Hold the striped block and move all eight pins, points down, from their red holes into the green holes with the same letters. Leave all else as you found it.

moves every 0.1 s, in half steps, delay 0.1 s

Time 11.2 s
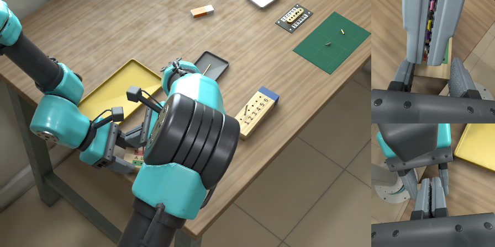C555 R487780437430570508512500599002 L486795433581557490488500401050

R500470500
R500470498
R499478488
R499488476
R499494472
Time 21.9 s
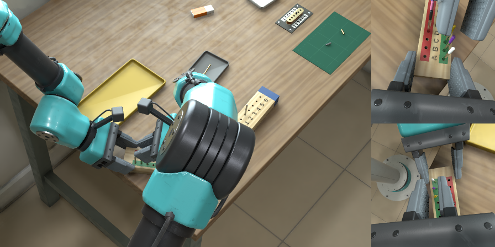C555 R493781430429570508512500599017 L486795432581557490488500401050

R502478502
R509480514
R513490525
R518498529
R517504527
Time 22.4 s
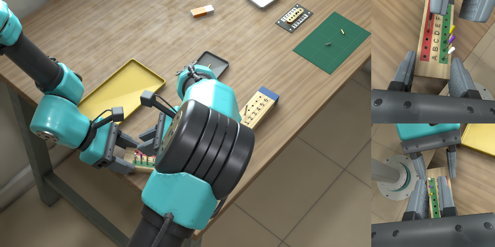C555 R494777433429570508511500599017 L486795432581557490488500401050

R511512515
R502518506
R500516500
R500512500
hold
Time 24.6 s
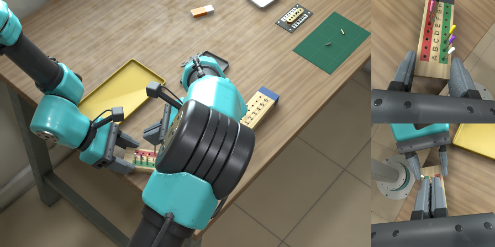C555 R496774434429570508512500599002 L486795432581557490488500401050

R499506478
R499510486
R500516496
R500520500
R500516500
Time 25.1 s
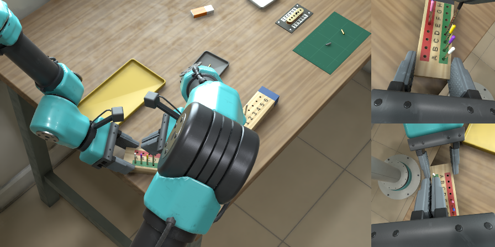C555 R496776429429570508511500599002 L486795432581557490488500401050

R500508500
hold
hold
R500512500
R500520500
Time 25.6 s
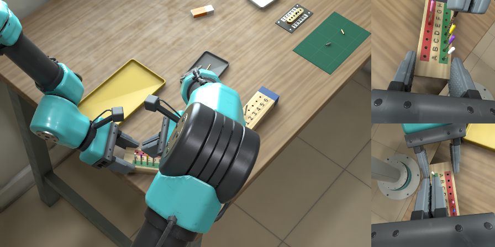C555 R496778429429570508512500599002 L486795432581557490488500401050

R500516500
R500506500500500500515
R500502500
hold
hold
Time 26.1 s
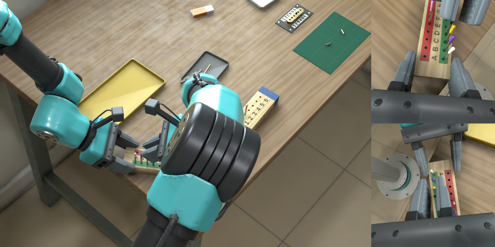C555 R496781429429570508512500599016 L486795432581557490488500401050

R500498500
R500488500
R500478502
R507480514
R515490523
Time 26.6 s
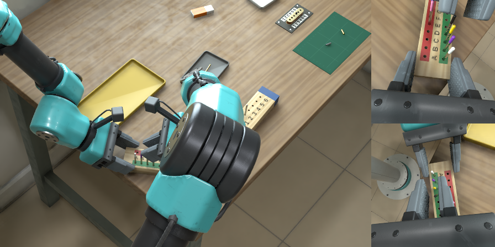C555 R496778430429570508512500599017 L486795432581557490488500401050

R520500529
R517506527
R509512516
R502518506
R500516502
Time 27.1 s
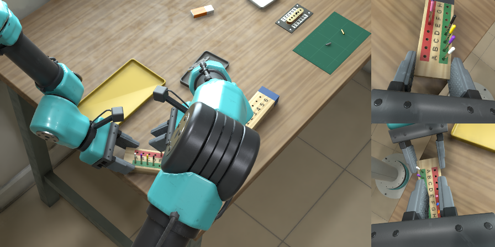C555 R500778436429570508511501599017 L486795432581557490488500401050

R500512500
hold
hold
hold
R500500500500500500483
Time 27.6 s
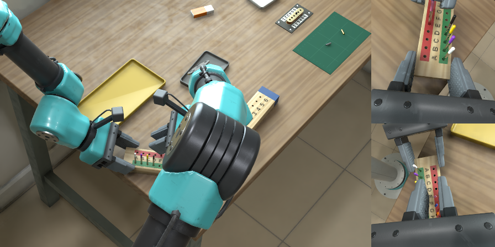C555 R500781436429570508512500599017 L486795432581557490488500401050

hold
hold
hold
R500494500
R500482500
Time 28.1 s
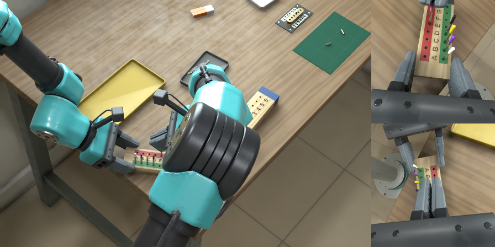C555 R500781436429570508511500599002 L486795432581557490488500401050

R500472500
R500468500
R500474494
R497484482
R497492472
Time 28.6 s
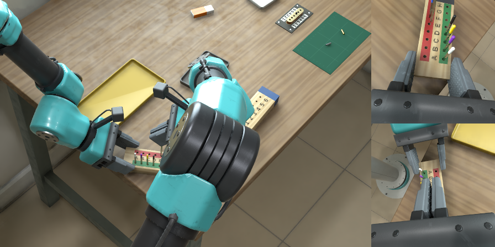C555 R500774435429570508511500599002 L486795432581557490488500401050

R498498470
R499506476500500500500
R499510488
R500516496
R500520500
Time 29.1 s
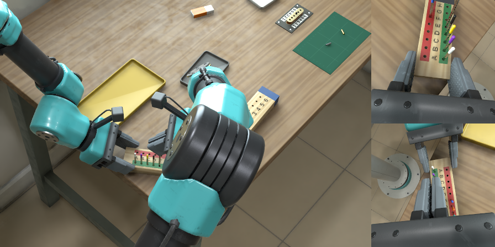C555 R499775429429570508512500599002 L486795432581557490488500401050

R500516500
R500508500
hold
hold
hold
R500510500
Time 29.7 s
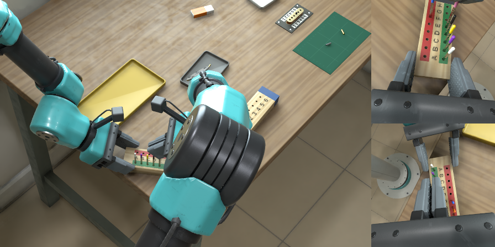C555 R499778429429570508512500599002 L486795432581557490488500401050

R500520500
R500516500
R500508500500500500515
hold
hold
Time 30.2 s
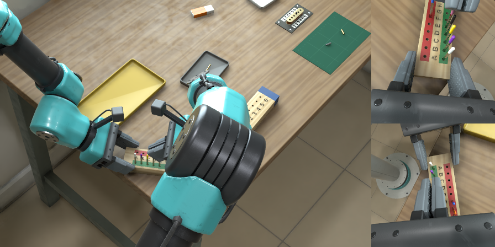C555 R499781429429570508512500599003 L486795432581557490488500401050

hold
R500496500
R500486500
R502478502
R509482514
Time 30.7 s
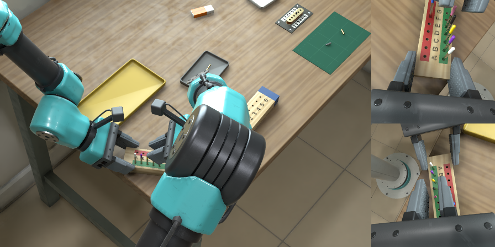C555 R499780429429570508512500599017 L486795432581557490488500401050

R515490523
R517498527
R517504527
R511512517
R502518506
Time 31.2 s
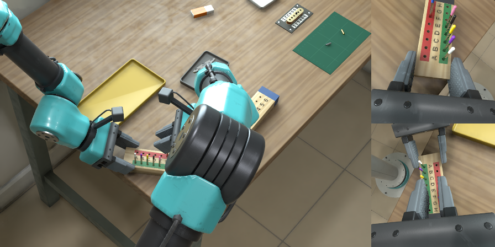C555 R503777435429570508511500599017 L486795432581557490488500401050

R500518500
R500512500
hold
hold
hold
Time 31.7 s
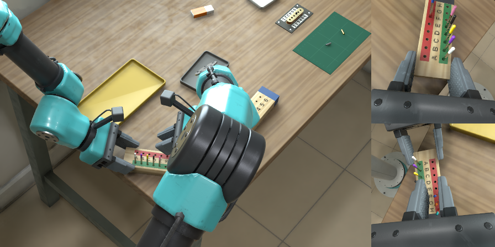C555 R504781435429570508512500599017 L486795432581557490488500401050

R500500500500500500483
hold
hold
hold
hold
hold
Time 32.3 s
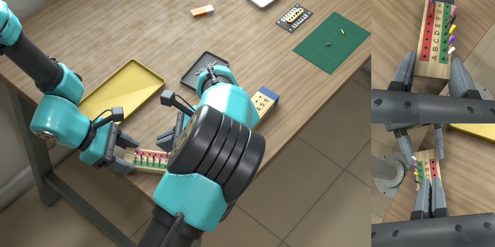C555 R504781435429570508512500599002 L486795433581557490488500401050

R500494500
R500482500
R500472500
R500470500
R500474494
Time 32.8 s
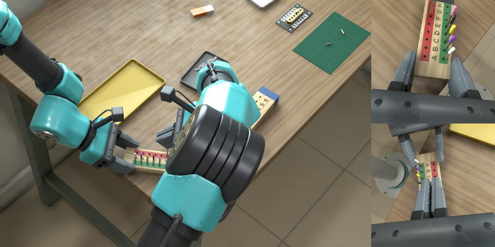C555 R503776435429570508512500599002 L486795432581557490488500401050

R499482480
R499492472
R499500472
R497506478
R499510488
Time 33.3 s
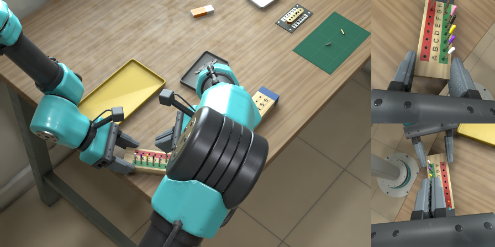C555 R503774429429570508512500599002 L486795432581557490488500401050

R500516496
R500520498
R500516500
R500508500
hold
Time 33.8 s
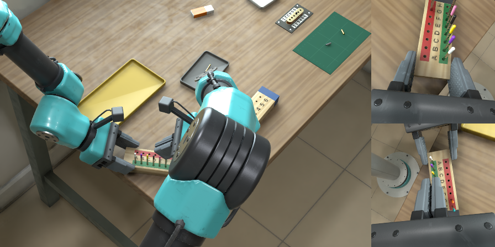C555 R503778429429570508512500599002 L486795432581557490488500401050

hold
R500510500
R500520500
R500516500
R500508500500500500515
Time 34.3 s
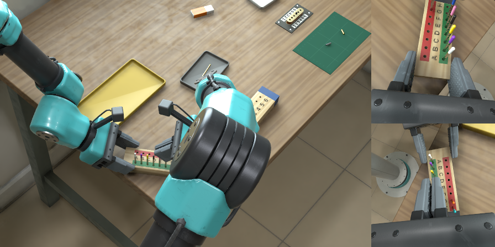C555 R503780429429570508512500599002 L486795432581557490488499401050

hold
hold
hold
R500498500
R500488500
R500478502
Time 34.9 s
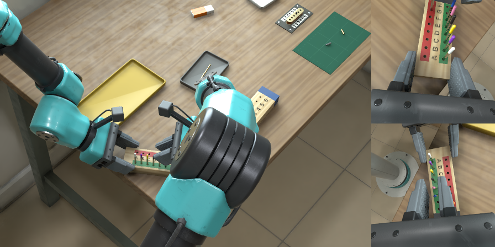C555 R503781429429570508512500599017 L486795432581557490488500401050

R507480512
R513488523
R518498529
R517506527
R511514517
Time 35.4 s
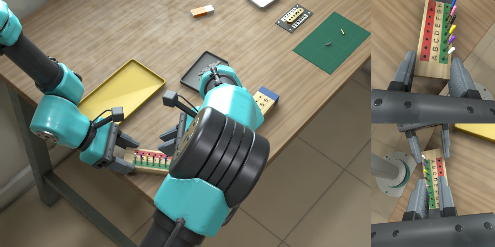C555 R505777433429570508511500599017 L486795432581557490488500401050

R502518506
R500516502
R500512500
hold
hold
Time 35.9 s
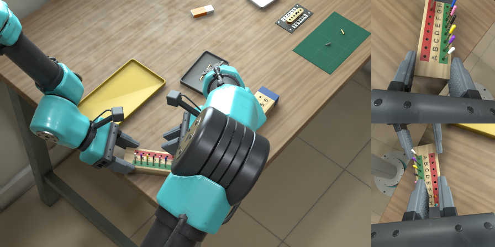C555 R507781435429570508511500599017 L486795432581557490488500401050

hold
R502500500500500500483
hold
R500500500
hold
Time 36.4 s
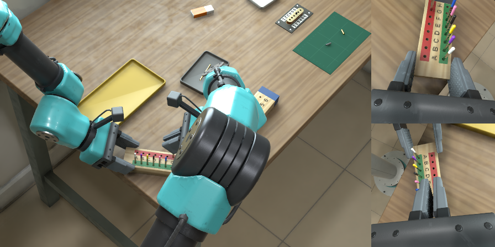C555 R507781435429570508511500599003 L486795432581557490488500401050

hold
hold
R500494500
R498482500
R498472500
R500468500
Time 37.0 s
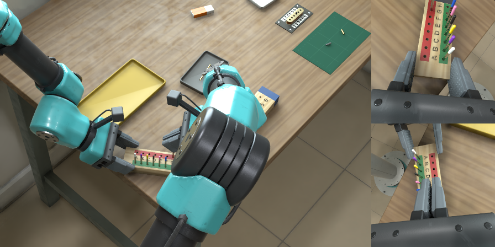C555 R507779435429570508511500599002 L486795432581557490488500401050

R500472494
R503478482 L498504500500500502490
R505484472 L496506500500500502490
R504492468 L496506502498496504490
R505500472498500498500
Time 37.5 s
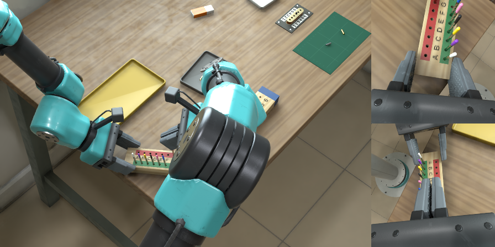C555 R506774431429570509512499599002 L487795432582556489486501401051

R503506482
R501512490 L496502508
R500518494
R500518494 L500502508
hold
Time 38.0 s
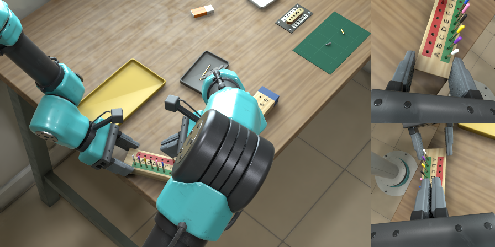C555 R506777429430571509512499599002 L486795432581558489486501401052

hold
hold
R496504502
R497504510
R497504516
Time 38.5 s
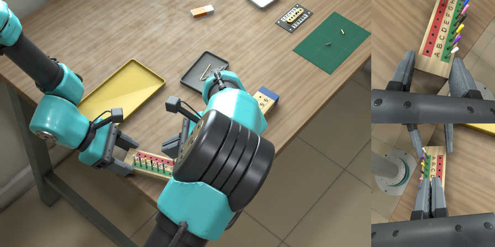C555 R507777430430571509512499599002 L486795432581558489487500401052

R497504520
R497506520 L504498504500498498500
R495510516 L504498504500498498490
R495512512 L506498502500498498490
R492516506 L506498500500500498490
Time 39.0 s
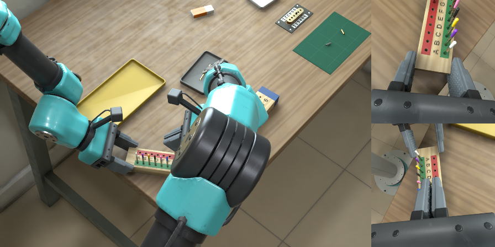C555 R508778435430571508512500599002 L486796433581558491489500401050

R492516502
R490516501
R490514501
R490512501500500502514
hold
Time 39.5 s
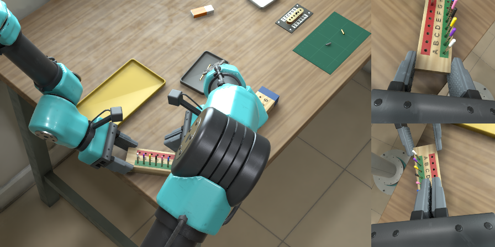C555 R508779435430571509512500599002 L485796433581558490489500401050

hold
hold
hold
hold
L500498500500500500510
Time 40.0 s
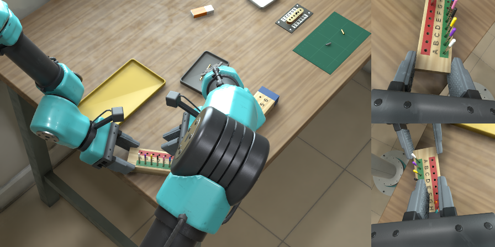C555 R507781435430571508512500599016 L486796433581557490488500401050

L500498500500500500509
hold
hold
R502500500 L504502498
R506500500 L512500497
R510500499 L520500499
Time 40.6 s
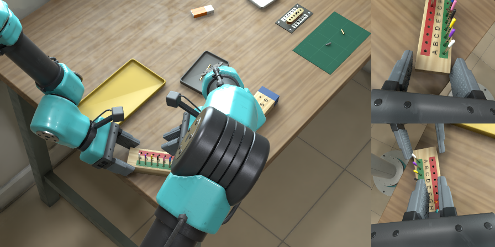C555 R507781435430571508512500599016 L487795432581557490488500401059

R510500499 L522500499
R508500500 L518500497
L512498499
hold
R500500500 L502500500
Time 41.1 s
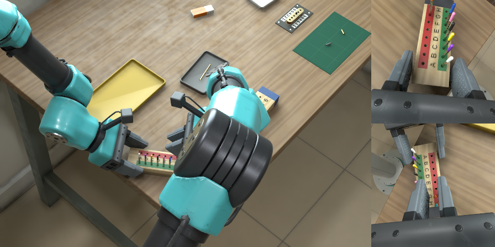C555 R509781435430571509512500599016 L491795432581557490488500401059

L500500500500500500460
L500500500500500500460
L500500500500500500460
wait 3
L500500500500500500460
L500500500500500500460
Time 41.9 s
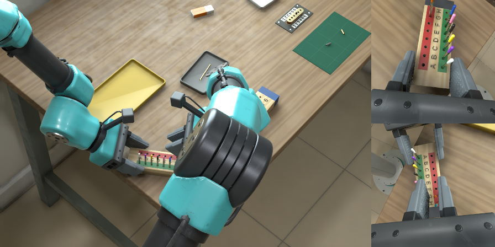C555 R509781435430571509512500599016 L492795432581557490488500401050

L500500500500500500490
L500500500500500500490
L500500500500500500490
hold
hold
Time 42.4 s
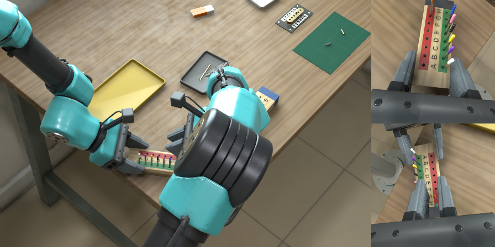C555 R509781435430571509512500599016 L492795432581557490488500401050

hold
hold
R500500500500500500483
hold
hold
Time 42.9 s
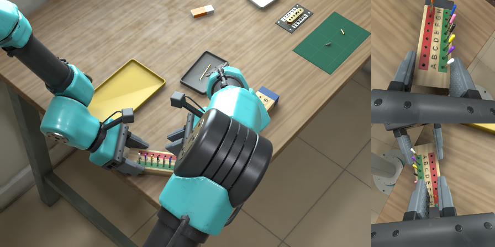C555 R509781435430571509512500599007 L492795432581557490488500401050

hold
R500496500
R500488500
R500478500
R500474500
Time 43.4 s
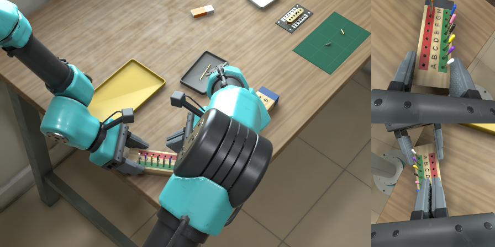C555 R509780435430571508512500599002 L492795432581557490488500401050

R500476500
R500478500
R500484500
hold
hold
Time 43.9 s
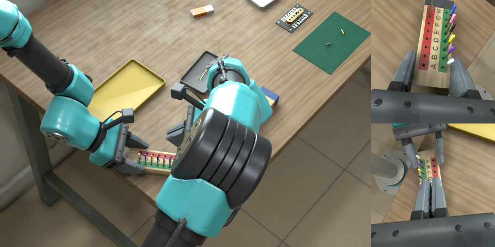C555 R509774435430571509512500599002 L492795432581557490488500401050

hold
R499498488
R499496474
R498500470
R497504474
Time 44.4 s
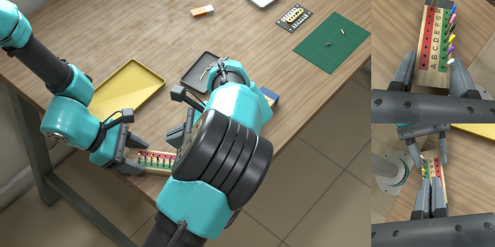C555 R509773431430571509512499599002 L492795432581557490488500401050

R499508482
R500512492
R500518498
R500520500
R500514500
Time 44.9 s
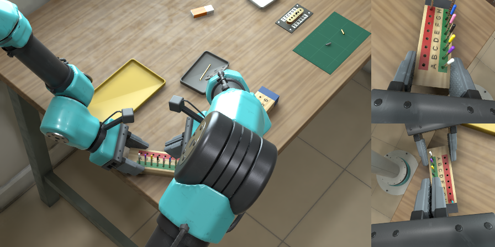C555 R508776428430571508512500599002 L492795432581557490488500401050

hold
hold
hold
R500510500
R500520500
R500516500
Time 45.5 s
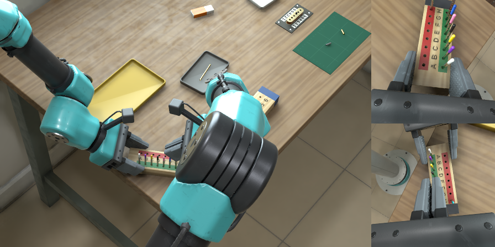C555 R508778428430571508512500599002 L492795432581557490488500401050

R500508500500500500515
hold
hold
hold
R500498500
